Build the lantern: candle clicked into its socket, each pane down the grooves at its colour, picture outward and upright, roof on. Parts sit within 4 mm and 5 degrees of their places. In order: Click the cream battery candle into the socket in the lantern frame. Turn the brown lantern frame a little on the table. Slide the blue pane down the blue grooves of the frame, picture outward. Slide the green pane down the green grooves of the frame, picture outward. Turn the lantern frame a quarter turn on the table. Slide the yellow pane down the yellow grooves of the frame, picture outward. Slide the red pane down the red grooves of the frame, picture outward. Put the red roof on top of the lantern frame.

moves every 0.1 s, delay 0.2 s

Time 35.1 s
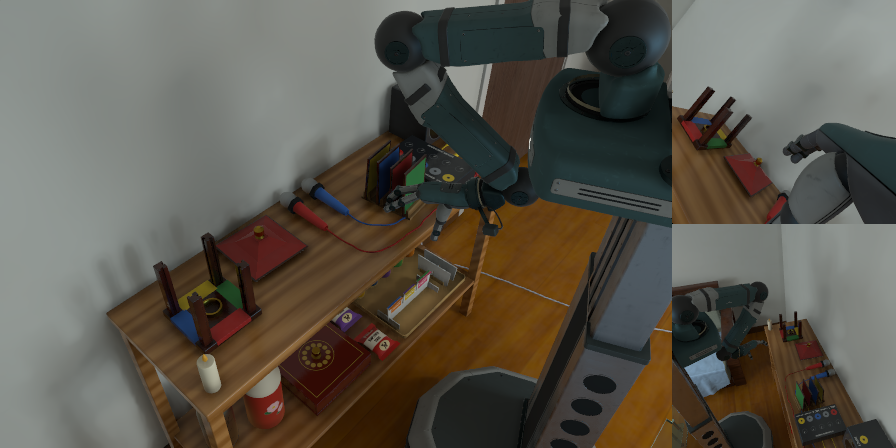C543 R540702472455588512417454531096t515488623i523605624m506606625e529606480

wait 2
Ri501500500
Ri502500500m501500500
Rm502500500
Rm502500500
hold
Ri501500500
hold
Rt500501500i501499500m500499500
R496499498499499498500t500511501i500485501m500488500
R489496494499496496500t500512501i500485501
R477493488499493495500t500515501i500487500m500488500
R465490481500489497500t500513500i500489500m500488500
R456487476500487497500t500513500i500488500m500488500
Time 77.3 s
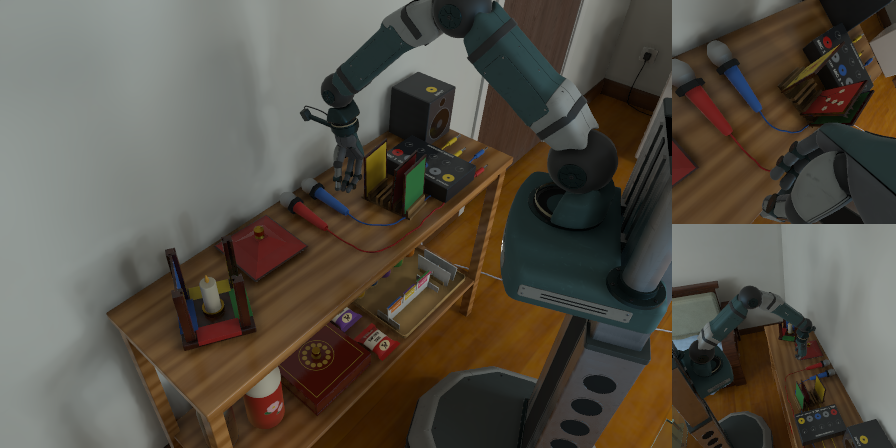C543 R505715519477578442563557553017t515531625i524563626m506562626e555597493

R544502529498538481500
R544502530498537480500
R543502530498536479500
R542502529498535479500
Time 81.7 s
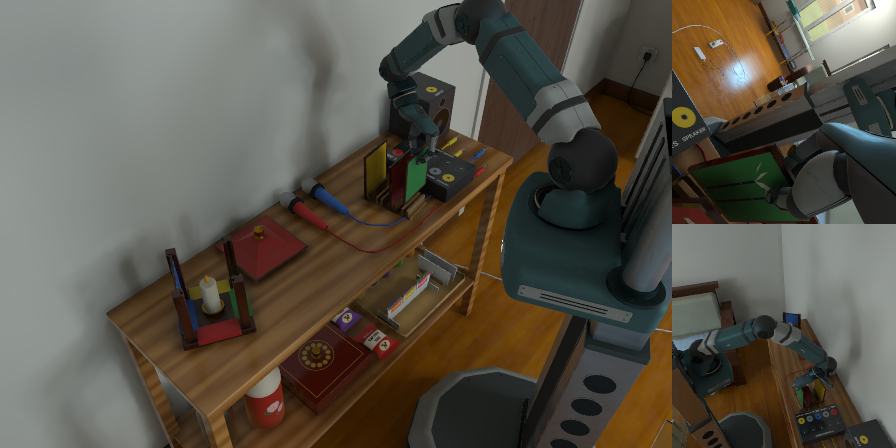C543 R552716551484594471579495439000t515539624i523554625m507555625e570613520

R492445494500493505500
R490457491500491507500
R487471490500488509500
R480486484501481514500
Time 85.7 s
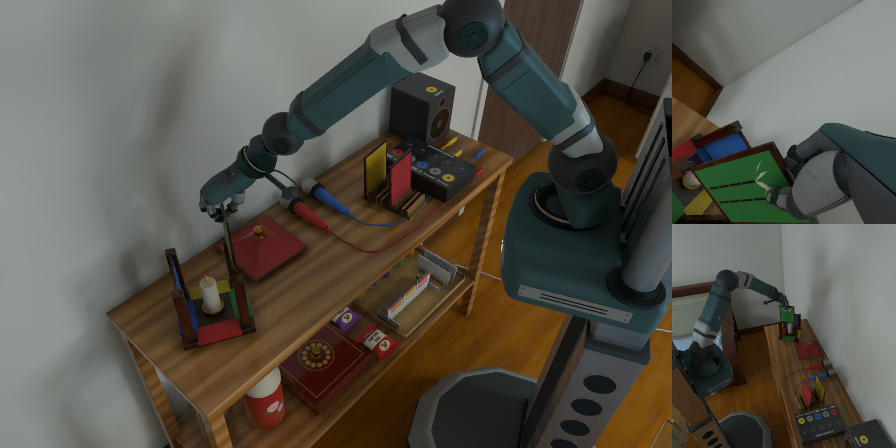C543 R443687461483594531407496463000t515539624i524555625m506554625e550588456

R500499500
hold
hold
R500500501500500499500
hold
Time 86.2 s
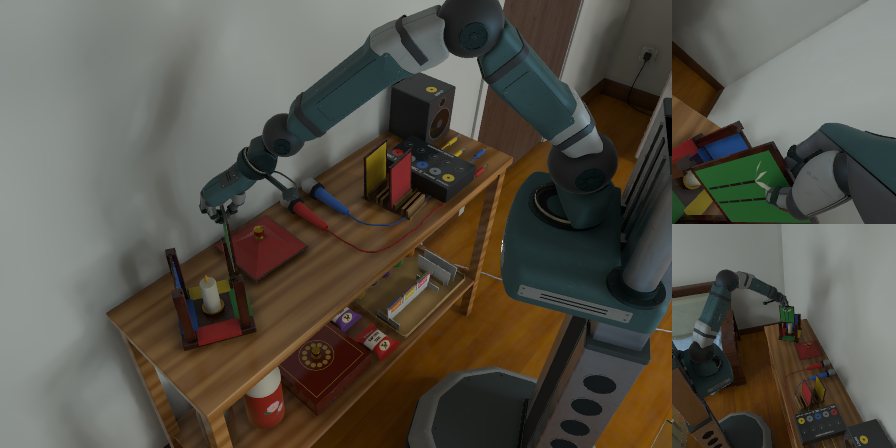C543 R444687461483593531407496462000t515539624i524555625m506554625e550588456

R500502501
R500504501
R500505501t500513495m499494497
R500505500
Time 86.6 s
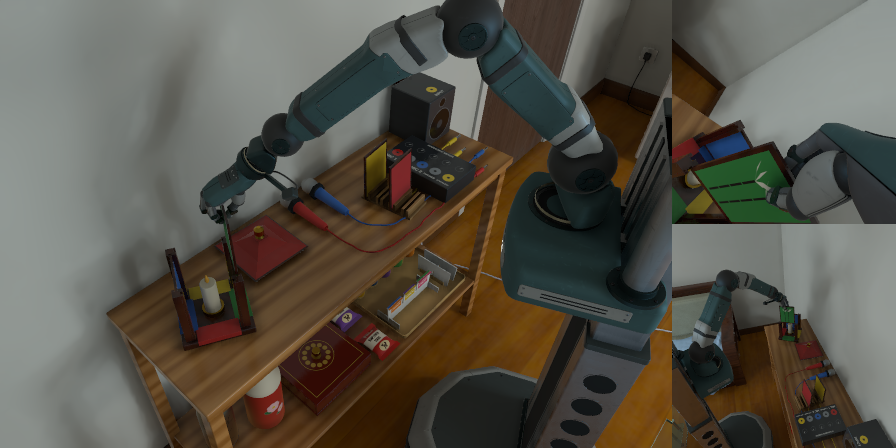C543 R444688461484594532407497462000t515539624i524555625m506554625e550588456

hold
hold
hold
R501505500t500511496m500495498
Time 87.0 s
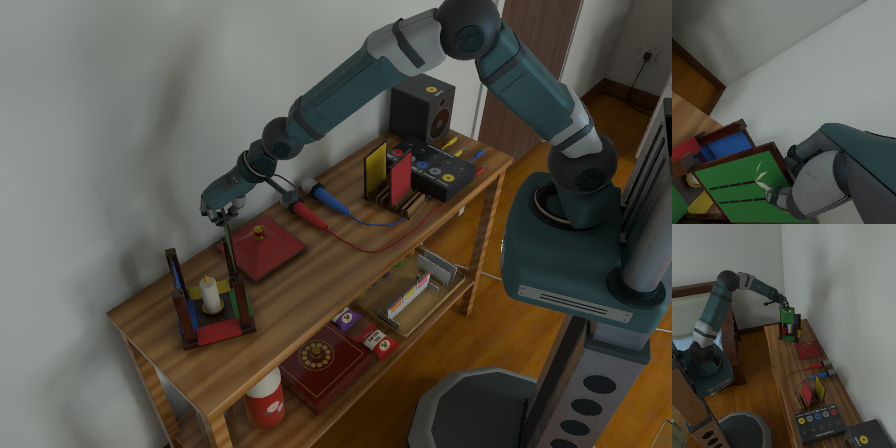C543 R444690461484594532407497462000t515539624i524555625m506554625e549589456

R501510500t500510497i499494498m500496498
R500515500t500509497i499495498
R500518500
R500523501t500508497
R500528501i499496499m500497499
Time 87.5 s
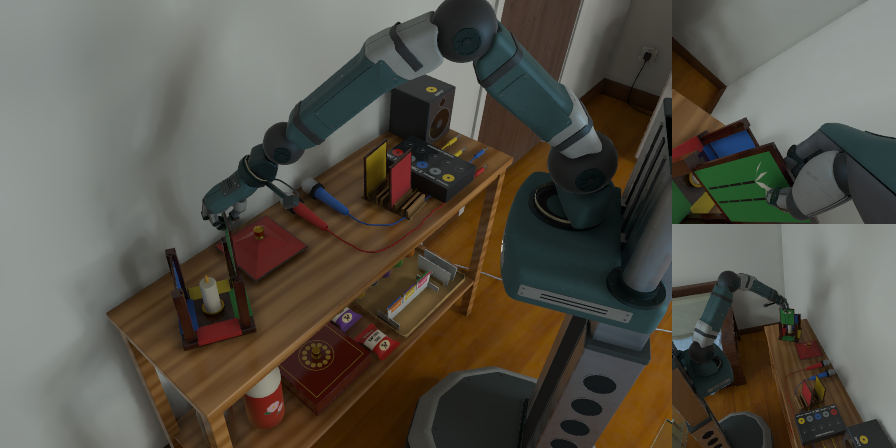C543 R444693461484594532407497462001t515539624i524555625m506554625e548590456

R500534501t500508498
R500539501
R500541501
R500540501
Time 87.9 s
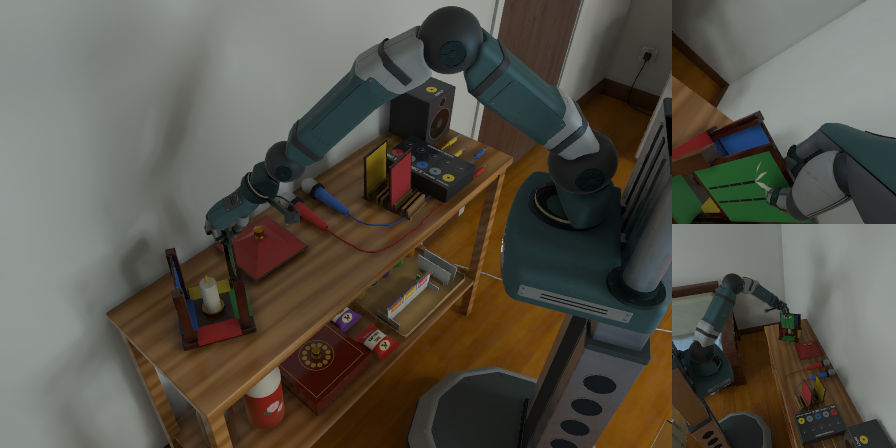C543 R444704461484594532407497463001t515539624i524555626m506555625e543596456

R500534500t500507497
R500528500
R501519499
R500512500t500507498
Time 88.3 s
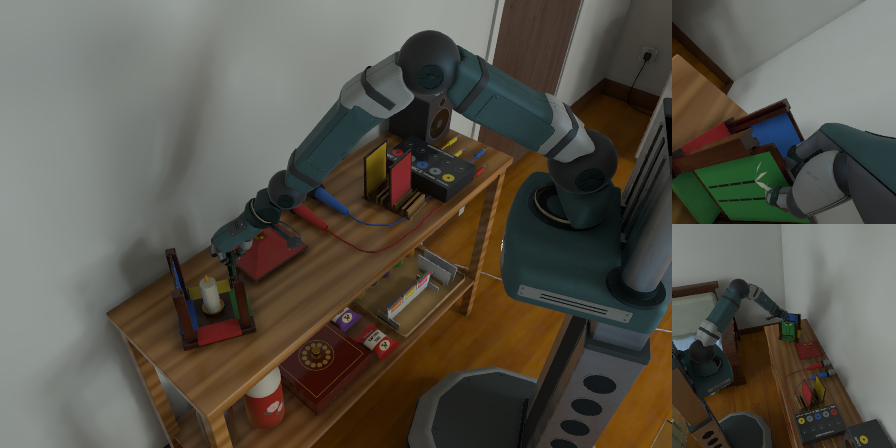C543 R443720462484594532407497463001t515539624i524555626m506555625e536605457

R500505500
hold
hold
hold
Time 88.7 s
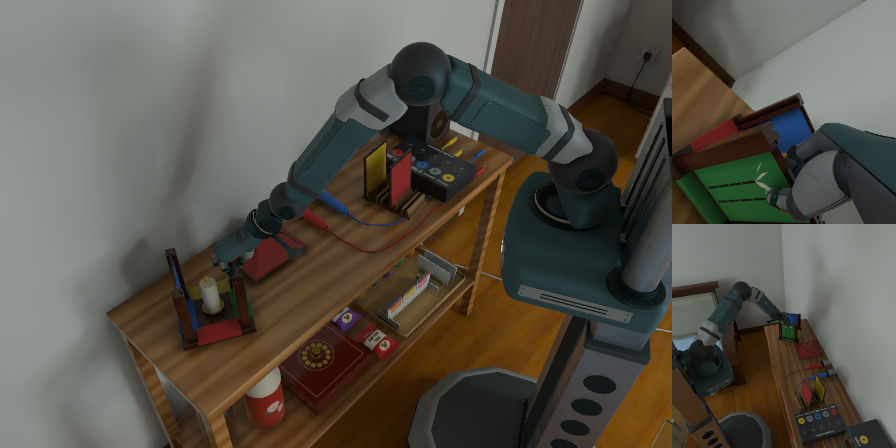C543 R443726461484593532407497463001t515539624i524555626m506554625e534609457

Rt500504499i500498499m500499499
Rt501500500i500500501m500499500
Rt500498500i500502500m500502500
Rt500496500i500504500m500504500
R500501500t500489500i501515500m500511500
Ri500512499m500511500
Rt500493500i500507499m500507500
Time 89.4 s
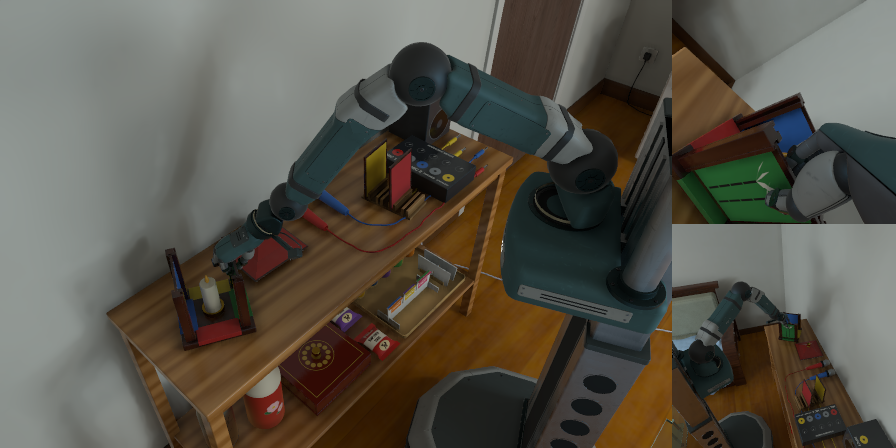C543 R444726461484593532407497463005t515536624i524556626m506556625e534609457

hold
Ri500499500
hold
hold
hold
